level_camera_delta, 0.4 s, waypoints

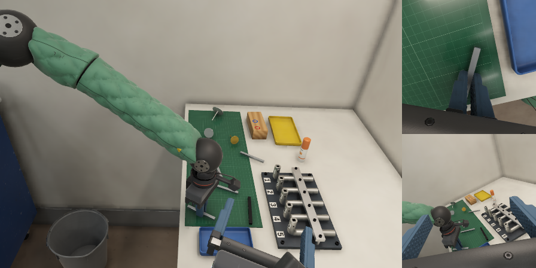R 117 392 313, 30 7 95, 94 13 -31, 110. L 37 736 622, 0 100 0, -48 0 -87, 7. Camera 750, 3 60 80, 100 -5 0

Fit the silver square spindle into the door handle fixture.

R499500500500500500500 L530432494485498473493
